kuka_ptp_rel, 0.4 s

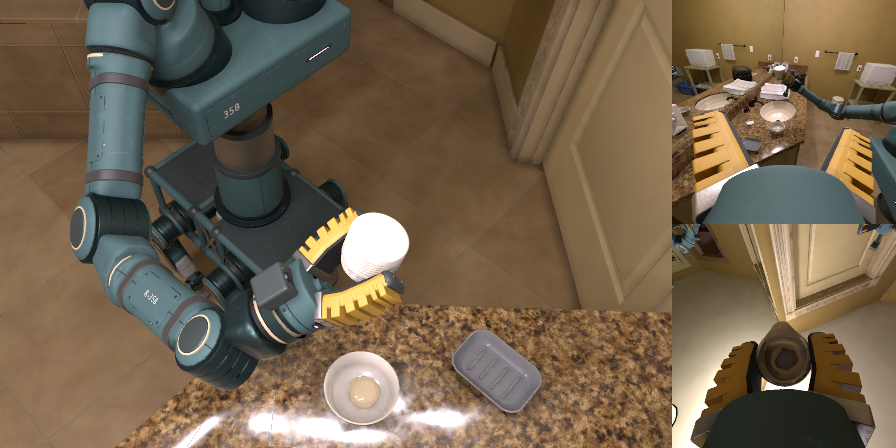R joints 59 108 123 80 152 -54 103, 653 -300 397, 39 75 54, -88 47 0, 49. L joints 21 19 3 100 65 83 51, 540 197 470, 18 -98 -7, -98 -18 -11, 87. Torso joints 216. Camera 835 -550 890, -39 42 -82, 72 70 2

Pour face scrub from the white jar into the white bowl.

R: PTP_REL {A1 3.44, A2 3.16, A3 -8.28, A4 -5.51, A5 6.55, A6 -6.08, A7 -12.23}
R: GRIP(39.6)
L: PTP_REL {A1 0.25, A2 -0.28, A3 -0.09, A4 0.29, A5 -0.01, A6 0.32, A7 -0.23}
